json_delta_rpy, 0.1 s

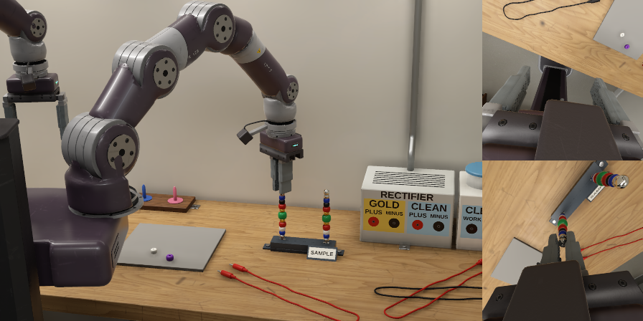R 426 -508 155, 0 0 -100, -81 -59 0, 13. L 350 -4 316, 0 0 -100, 0 -100 0, 94. Base. Camera -1230 -461 823, 94 2 -34, 1 -100 -3

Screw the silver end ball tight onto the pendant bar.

{"right": {"position": {"x": -0.4, "y": 0.3, "z": 0.0}, "rotation": {"roll": 0.3, "pitch": 0.0, "yaw": -12.0}, "grip": 0.11}}
